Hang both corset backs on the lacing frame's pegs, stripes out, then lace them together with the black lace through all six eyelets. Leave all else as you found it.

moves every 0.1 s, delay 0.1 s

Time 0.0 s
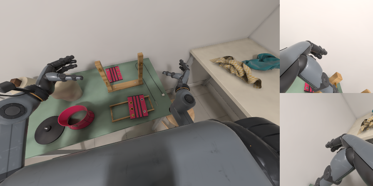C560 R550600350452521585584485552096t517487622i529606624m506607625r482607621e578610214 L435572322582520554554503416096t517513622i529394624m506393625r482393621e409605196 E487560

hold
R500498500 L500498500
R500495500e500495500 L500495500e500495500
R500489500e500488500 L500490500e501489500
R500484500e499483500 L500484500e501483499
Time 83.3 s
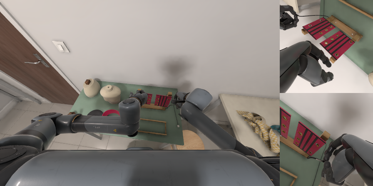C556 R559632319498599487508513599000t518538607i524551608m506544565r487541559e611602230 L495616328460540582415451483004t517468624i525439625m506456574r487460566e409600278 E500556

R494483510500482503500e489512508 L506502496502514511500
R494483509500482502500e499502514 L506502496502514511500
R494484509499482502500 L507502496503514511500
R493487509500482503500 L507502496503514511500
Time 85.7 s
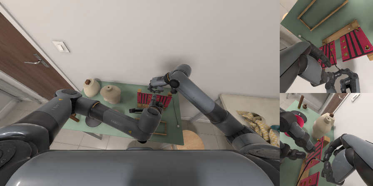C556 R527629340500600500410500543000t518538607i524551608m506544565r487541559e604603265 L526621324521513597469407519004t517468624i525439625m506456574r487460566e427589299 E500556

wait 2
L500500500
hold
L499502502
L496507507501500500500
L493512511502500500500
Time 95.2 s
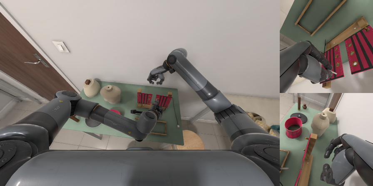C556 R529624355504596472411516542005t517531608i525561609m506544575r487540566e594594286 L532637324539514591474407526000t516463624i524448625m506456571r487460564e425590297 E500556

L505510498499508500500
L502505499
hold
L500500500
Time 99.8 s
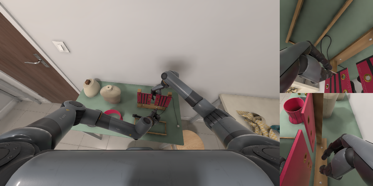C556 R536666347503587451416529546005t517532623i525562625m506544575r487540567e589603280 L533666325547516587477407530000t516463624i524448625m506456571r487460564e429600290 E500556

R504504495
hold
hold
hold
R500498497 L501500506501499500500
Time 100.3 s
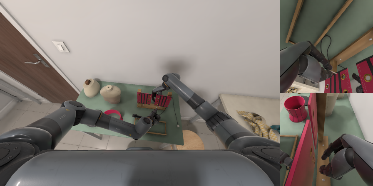C556 R537667346503587450416529546005t517532623i525562625m506544575r487540567e590604279 L533666325547516587477407530000t516463624i524448625m506456571r487460564e429600290 E500556

R501498493499500500500 L502500513501498500500
R502499493 L503499514501498500500
R501499495 L502500512
R500499496 L501500510
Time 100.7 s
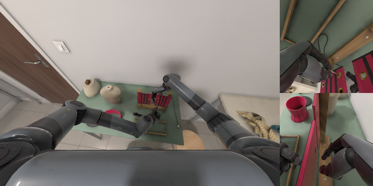C556 R537666343503586450416529546005t517532623i525562625m506544575r487540567e591604277 L534666330545515588476407528000t516463624i524448625m506456571r487460564e430599291 E500556

R499500496 L500500510
L501500510
L501500509
L501500505
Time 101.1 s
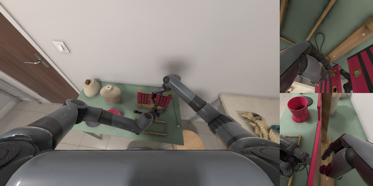C556 R537666342503586450416529546005t517532623i525562625m506544575r487540567e592604277 L535666334545515588476407528000t516463624i524448625m506456571r487460564e431599292 E500556

hold
L500500500
hold
hold
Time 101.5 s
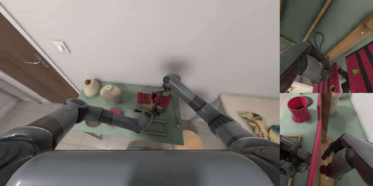C556 R537666342503586450416529546005t517532623i525562625m506544575r487540567e592604277 L535666335545515588476407528000t516463624i524448625m506456571r487460564e431599293 E500556

Rt500504500i500495500 L500500501
R499500499
Rt500504500i500494500
Rt500504500i499494500
Rt500504500i500494499
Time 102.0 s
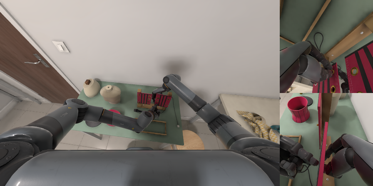C556 R537666342503586450416529546000t517536623i524557625m506544575r487540567e591604276 L535666335545515588476407528000t516462624i524448625m506456571r487460564e431598293 E500556

Rt500504500i500494499 L500500501
Rt500502500i500497499
Rt500502499i499496498m500500499r500500499
Rm500500498r500500497
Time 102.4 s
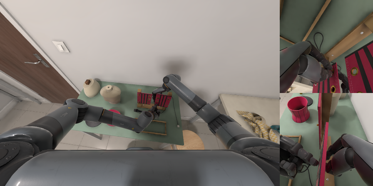C556 R537666342503586450416529546000t517538624i524554625m506544575r487540567e591604277 L535666335545515588476407528000t516462624i524448625m506456571r487460564e431598293 E500556

Rt501503499i500495499m500500497
Rr500500497
hold
hold
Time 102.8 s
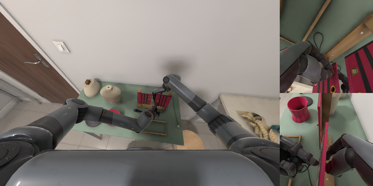C556 R537666342503586450416529546000t517538623i524553626m506544572r487540564e591604277 L535666335545515588476407528000t516462624i524448625m506456571r487460564e431598293 E500556

hold
Rt500501499i500498499
Rt500501500i500501500
Rt500499500
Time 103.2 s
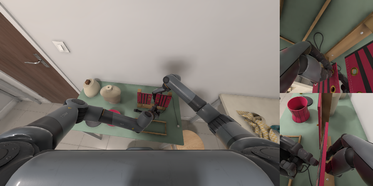C556 R537666342503586450416529546000t517537623i524553625m506544572r487540563e591604277 L535666335545515588476407528000t516462624i524448625m506456571r487460564e431598293 E500556

Rt500498500i500502500
Rt500497500i500502500
R500500500t500497500i500503500
Rt500495500i501509500m500500501r500500502
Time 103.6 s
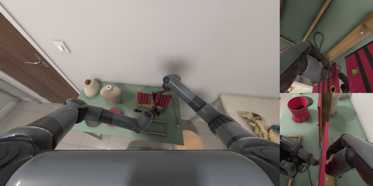C556 R537666342503586450416529546000t516534624i524555625m506544572r487540563e591604277 L535666335545515588476407528000t516462624i524448625m506456571r487460564e431598293 E500556

Rt500497500i501510499m500500502
Ri501509499r500500503
Ri500502500m500500502
Rt501499500i500498500
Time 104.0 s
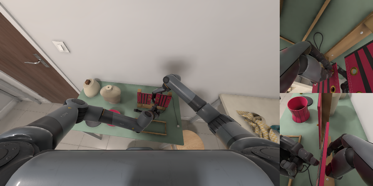C556 R537666342503586450416529546005t516532623i525565624m506544574r487540566e591604277 L535666335545515588476407528000t516462624i524448625m506456571r487460564e431598293 E500556

hold
R500501500i500498500
hold
hold
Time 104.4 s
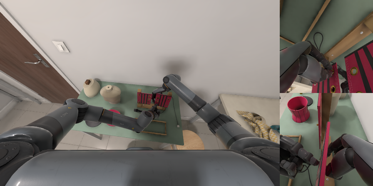C556 R537667342503586450416529546005t517532623i525562625m506544575r487540566e591604277 L535666335545515588476407528000t516462624i524448625m506456571r487460564e431598293 E500556

hold
Rt500504500i499496500
hold
Ri499495500
Rt500504500i499495500
Ri499495500
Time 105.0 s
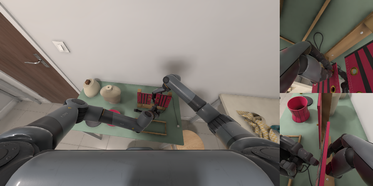C556 R537667342503586450416529546000t517535623i524558625m506544575r487540566e591604277 L535666335545515588476407528000t516462624i524448625m506456571r487460564e431598293 E500556

Rt500504500i499494500
Rt500504500i499495499
Rt500501500i500497499
Rt501502499i500495498m500500499r500500499
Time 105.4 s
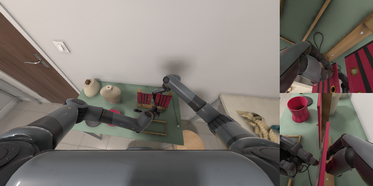C556 R537667342503586450416529546000t516538624i524554626m506544575r487540566e591604277 L535666335545515588476407528000t516462624i524448625m506456571r487460564e431598293 E500556

Rm500500498r500500498
Rt501503499m500500497
Rr500500498
hold
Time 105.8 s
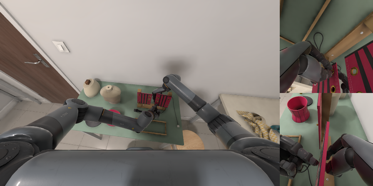C556 R537667342503586450416529546000t517538623i524553625m506544572r487540564e591604277 L535666335545515588476407528000t516462624i524448625m506456571r487460564e431598293 E500556

hold
Rt500505499i499494498m500500499r500501499
Rm500500498r500501498
hold
Rt501504499
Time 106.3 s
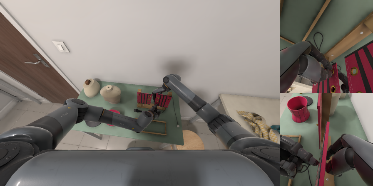C556 R537667342503586450416529546000t516539624i524553625m506544570r487541562e591604277 L535666335545515588476407528000t516462624i524448625m506456571r487460564e431598293 E500556

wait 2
Lt501497499i500503499r500500499
Lt501501500i500498500m500500501r500500501
Lt501505500i501492500m500500503r500500502
Lt501506500i501492499r500500503
Lt501507500i501493499m500500503
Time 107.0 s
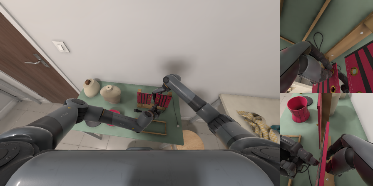C556 R537667342503586450416529546000t516539624i524553625m506544570r487541562e591604277 L535666335545515588476407528000t516464623i524444625m506456573r487460565e431598293 E500556

Lt500506500m500500501
Lt500506500
hold
hold
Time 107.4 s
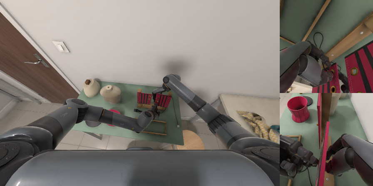C556 R537667342503586450416529546000t516539624i524553625m506544570r487541562e591604277 L535666335545515588476407528005t517469623i525438624m506456575r487460567e431598293 E500556

Lt501503501
L499499495
L496499487
R501499504 L490497481500498500500t500499501
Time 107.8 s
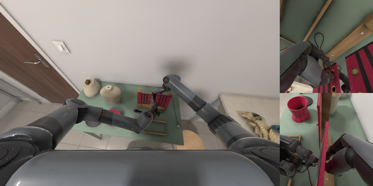C556 R537667342503586450416529546000t516538624i524553625m506544570r487541562e591604276 L534666333545515588476407528008t517472624i525438624m506456575r487460567e430599292 E500556

R502499511 L482493481500494500500t500497500
R501497518502499500500 L476489486500490500500e485501494
R502495522504497500500 L474484494501486500500
R502488524507496499500 L477482499501485500500t499499500
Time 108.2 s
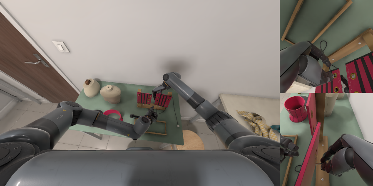C556 R538665349504588452415528545000t516538624i524553625m506544570r487541562e589602282 L524661327533515593473407524006t517469624i525438624m506456575r487460567e424599289 E500556

R502478525510495498500 L482485501501487500500
R501467522513496498500 L489490501501491500500
R499456517513498498500 L496496499
R497449513513499498500
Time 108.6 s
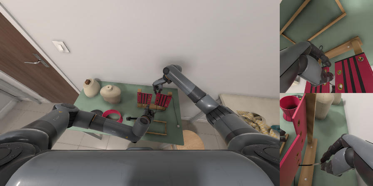C556 R538652359508594468414523545000t516538624i524553625m506544570r487541562e591598284 L518657327521514597469407520005t516469624i525438624m506456575r487460567e422600287 E500556

R497448511512499498500
R497448507510500499500t502505498m500500499r500500499
R496447502508500499500t502506498i499494498
R496447498507500499500i499493498m500500498r500500498
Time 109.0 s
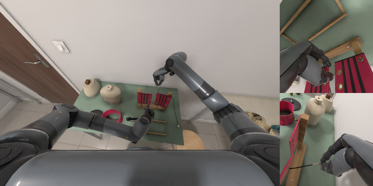C556 R536629363511598483414517548000t516539623i524553625m506544569r487541561e596594285 L518657327520514597469407520005t516469624i525438624m506456575r487460567e422600287 E500556

R497447495506500499500t502507498m500501498
R497446494506500499500i499492497m500500497r500501498
R497447493508500499500m500500497r500501498
R496447493511500499500t503507498m500500498r500501498
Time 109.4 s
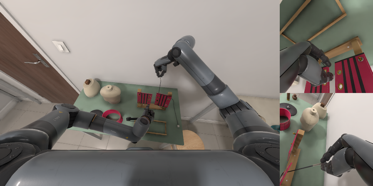C556 R535606361512599495414513549000t516539623i524552625m506544566r487542559e599589287 L518657327521514597469407520005t516469624i525438624m506456575r487460567e422600287 E500556

R496447492514500498500
R496448491516500498500
R496447491516500498500
R496447491516500498500
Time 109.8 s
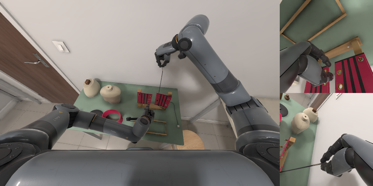C556 R533583358515597517414504552000t516539623i524552625m506544565r487542558e603583288 L518657327521514597469407520005t516469624i525438624m506456575r487460567e422600287 E500556

R497448493516500498500
R497448494516500498500i499494498
R497447494517500498500t502506498
R498448493517500498500t502504499i499496499m500500501r500499501
